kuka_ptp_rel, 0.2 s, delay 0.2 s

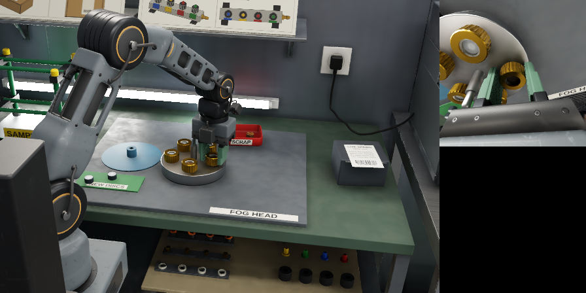R joints 31 29 97 0 53 165, 470 -245 66, 0 -1 -100, -27 -96 1, 37. Torso joints 454. Base. Camera -670 -404 698, 88 11 -47, 14 -99 3

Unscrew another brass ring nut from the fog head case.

PTP_REL {A1 0.06, A2 -0.03, A3 0.05, A4 0.20, A5 -0.08, A6 -24.79}
GRIP(25.8)
